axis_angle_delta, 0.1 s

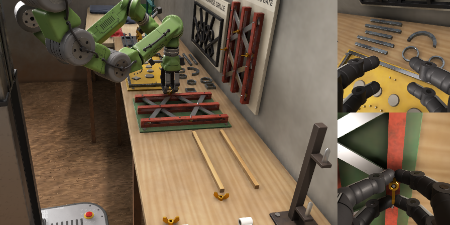R 501 79 904, 0 0 -100, 1 100 0, 0, tips 19 -5 145, 18 8 145, -18 5 145, -18 -8 145. L 532 363 1040, 62 45 -64, 32 -89 -31, 36, tips 18 26 147, 18 -26 147, -18 -26 147, -18 26 146. Base. Camera 131 -1098 1447, 27 84 -46, 96 -28 5

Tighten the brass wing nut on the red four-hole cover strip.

right position: 0.0 -0.1 0.1; rotation: 0.00 0.00 -1.00 26.5; thumb: 0.0 2.3 -1.5; index: 0.0 -3.2 -2.1; middle: 0.0 -3.2 -2.3; ring: 0.0 3.1 -2.0
left position: 0.0 0.0 0.0; rotation: 0.99 -0.14 -0.02 0.1; gripper: 3.6; index: 0.0 0.0 0.0; middle: 0.0 0.0 0.0; ring: 0.0 -0.1 0.0
base: 0.0 0.0 0.0
